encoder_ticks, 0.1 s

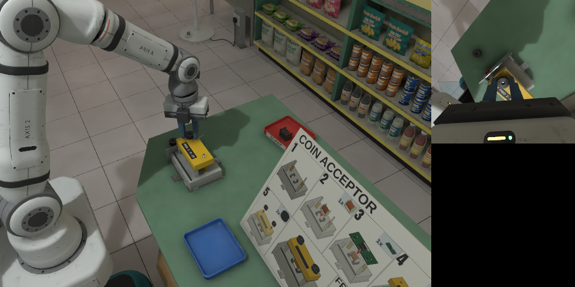R joints -11 15 118 0 47 -39, 487 85 104, 0 0 -100, 78 -63 0, 25. Torso joints 422. Base. Camera 195 -640 807, 33 64 -69, 87 -49 -4
1918,2214,3391,2044,2586,1601,25,422,0,0,2048

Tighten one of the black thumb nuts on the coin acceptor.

1917,2212,3391,2043,2583,1915,19,422,0,0,2048
